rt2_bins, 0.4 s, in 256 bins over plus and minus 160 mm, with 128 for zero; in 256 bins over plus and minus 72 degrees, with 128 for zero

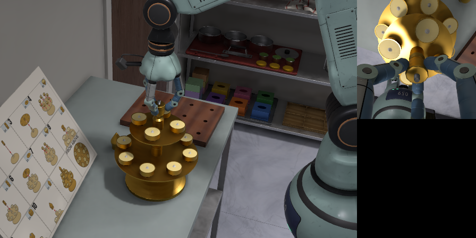R 423 -62 242, -1 0 -100, -41 -91 0, 26, tips 0 -20 146, 20 9 146, -17 12 146. Base. Camera 394 942 901, -2 -82 -57, -100 -2 6

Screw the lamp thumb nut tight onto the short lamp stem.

0 129 127 141 128 128 128 173 128 113 130 143 134 131 113 138 131 128 128 128
